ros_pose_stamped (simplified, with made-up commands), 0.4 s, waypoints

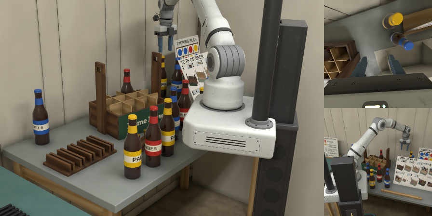R 417 -559 293, 0 0 -100, -55 -84 0, 55. Base. Camera -62 1393 733, 23 -91 -35, -97 -25 2
pose: {position: {x: 0.4171, y: -0.5591, z: 0.2929}, orientation: {x: -0.958, y: 0.287, z: 0.000, w: 0.003}}
gripper: {position: 0.0553}
base: {forward: 0.0000, left: 0.0000, turn_left: 0.000}

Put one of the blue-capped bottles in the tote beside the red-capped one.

pose: {position: {x: 0.3719, y: -0.6511, z: 0.2699}, orientation: {x: -0.958, y: 0.288, z: 0.000, w: 0.000}}
base: {forward: -0.0002, left: 0.0000, turn_left: 0.000}
